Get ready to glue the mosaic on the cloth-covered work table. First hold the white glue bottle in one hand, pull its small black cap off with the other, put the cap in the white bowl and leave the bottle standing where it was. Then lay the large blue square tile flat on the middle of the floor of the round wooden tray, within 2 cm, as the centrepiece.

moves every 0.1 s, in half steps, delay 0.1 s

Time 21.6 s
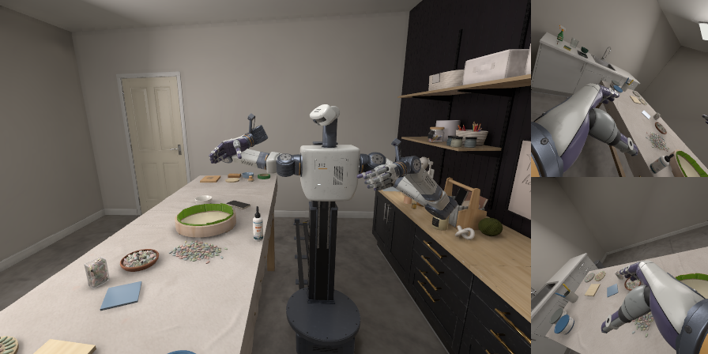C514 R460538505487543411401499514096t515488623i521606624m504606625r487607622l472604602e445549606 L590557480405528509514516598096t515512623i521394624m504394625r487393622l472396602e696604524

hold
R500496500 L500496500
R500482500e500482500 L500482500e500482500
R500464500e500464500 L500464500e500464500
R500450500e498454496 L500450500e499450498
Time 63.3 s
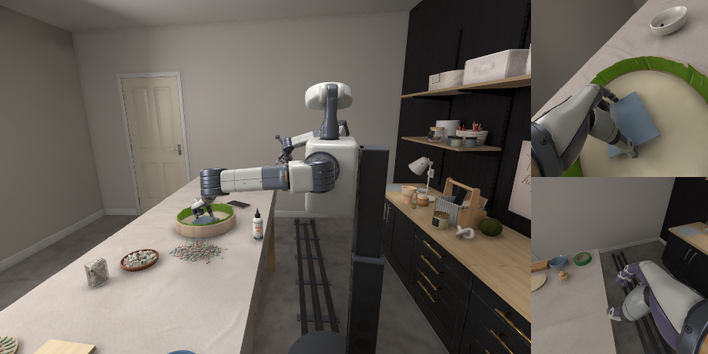C514 R523581693449577539561501579051t515514625i524579626m507580625r490540566l479539560e608523629 L420626553504599512589502455069t515515622i515405625m506455563r490457555l478458550e457553458

L500508500
L498510501
L500498500
hold
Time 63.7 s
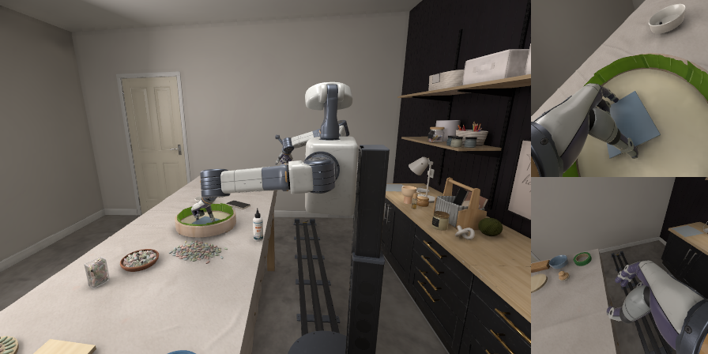C514 R523581693449576539561501579051t515514625i524579626m507580625r490540566l479539560e608523629 L420627553504599512589502454070t515515622i514406625m506455563r490457555l478458550e458554458

hold
hold
hold
hold
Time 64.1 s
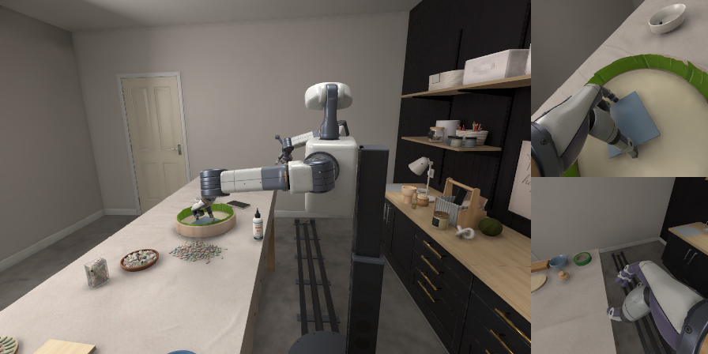C514 R523581693449577539561501580051t515514625i524579626m507580625r490540566l479539560e608523629 L420627553505599511589501454069t515515622i514406625m506455563r490457555l478458550e458554458

L499500498t499484504i501517501
Lt500494502i501507501
Lt500501500i500499500
Lt501501499i500497500
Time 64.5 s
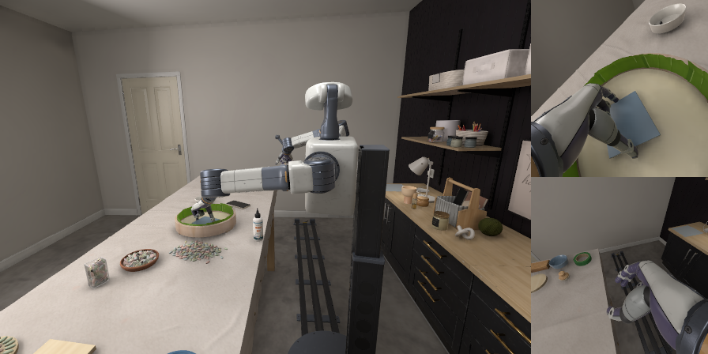C514 R523581693449577539561501580051t515514625i524579626m507580625r490540566l479539560e608523629 L420627552505599511589501454071t515516622i515405625m506455563r490457555l478458550e458554458

Li499495500
Lt500498501i500489498m500501504r500501504l500502503
Lt499497501i500492498m500500506l500501503
Lt499496502i501496499m500500506r500502507l501502505
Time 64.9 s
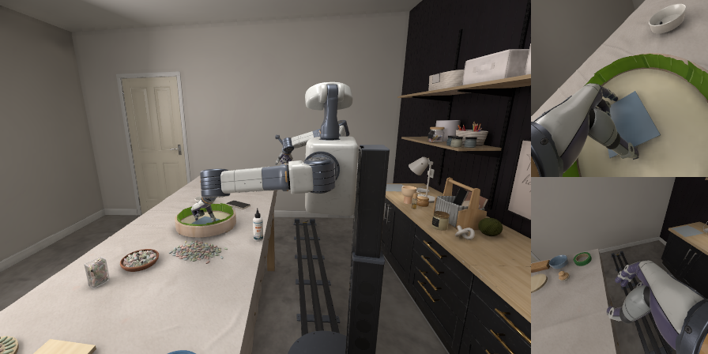C514 R523581693449577539561501579051t515514625i524579626m507580625r490540566l479539560e608523629 L420627552505599511589501454076t516516621i514395624m506456565r490458558l478459552e458554458

Lm500500506r500501503l501501503
Lt500496501m500501505r500500502l501502503
Lt500496501r500500502l501501503
Lt500496501m500500502
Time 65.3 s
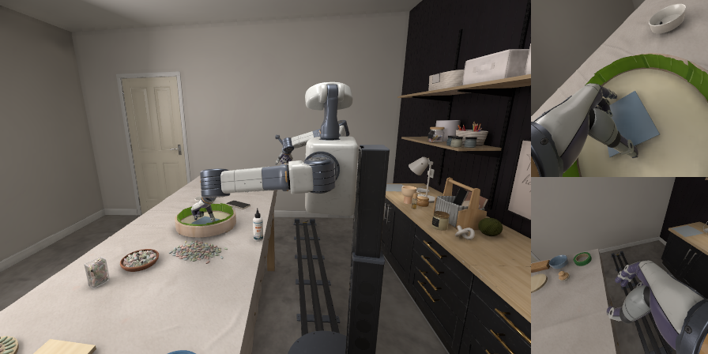C514 R523581693449577539561501579051t515514625i524579626m507580625r490540566l479539560e608523629 L420627552505599511589501454074t515514622i515394623m506456572r490459562l478461556e457554458

Lr500500502
Lr500500502l500500501
Ll500500501
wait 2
Lt499497500
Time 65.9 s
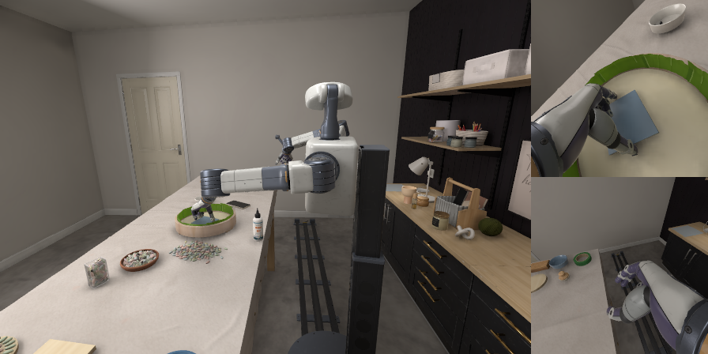C514 R523581693449577539561501579051t515514625i524579626m507580625r490540566l479539560e608523629 L420627552505599511589501454072t515512623i515394624m506457574r490459565l479461559e457554458

Lr500501501
Lt500497500
hold
hold
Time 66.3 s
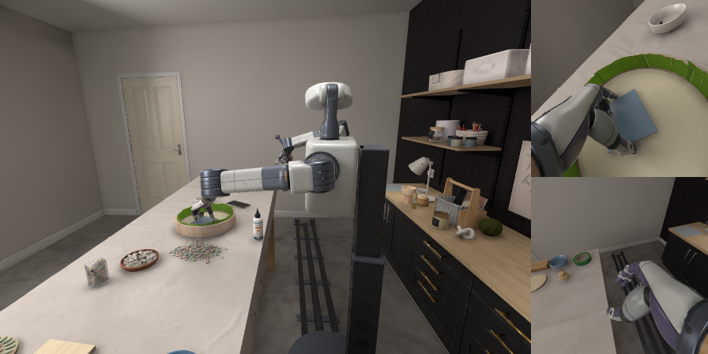C514 R523581693449577539561501579051t515514625i524579626m507580625r490540566l479539560e608523629 L420627552505599511589501454069t515509623i515394624m506457574r490460566l479461559e458554458

hold
hold
hold
hold
hold
hold
Lt501499500
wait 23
L500498500
L500496500
L500492500
L500480500501500502500t499503500
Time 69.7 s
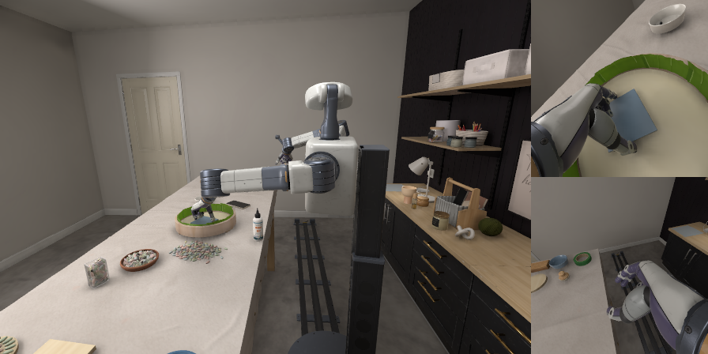C514 R523581693449577539561501579051t515514625i524579626m507580625r490540566l479539560e608523629 L420627552505599511589501454068t516508623i515394624m506457574r490460566l479461559e457553458

L500462500t499504500
L502434499508500507500
L504410498513500514500
L505392496517500519500
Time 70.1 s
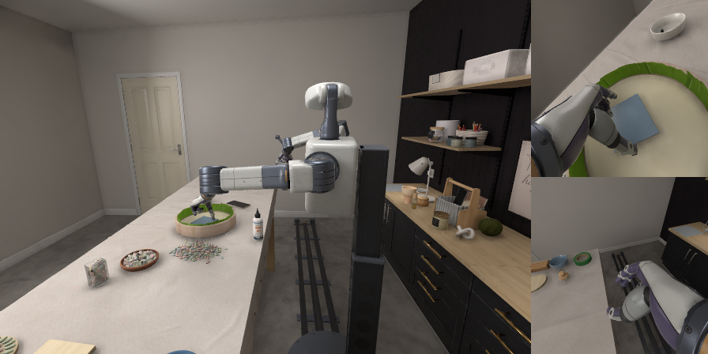C514 R523581693449577539561501580051t515514625i524579626m507580625r490540566l479539560e608523629 L420617553501599515589506454072t515512623i515394624m506457574r490460566l479461559e457548454

L505388496518500520500
L503404497515500518500
L502428499510500513500
L501458502508500507500
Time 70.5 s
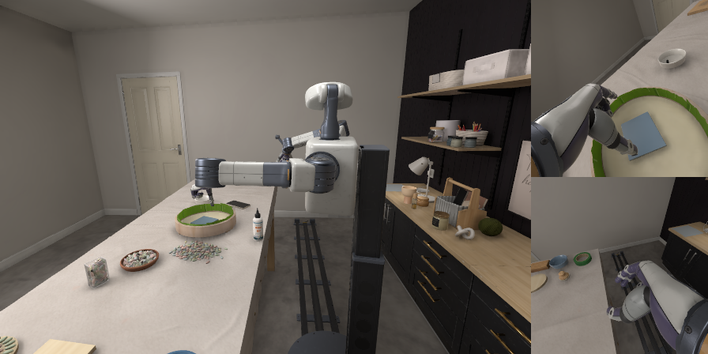C514 R523581693448576539561501580051t515514625i524579626m507580625r490540566l479539560e608523629 L420597552488596525587522456072t515512623i515394624m506457574r490460566l479461559e457541447

L500484500
hold
hold
hold
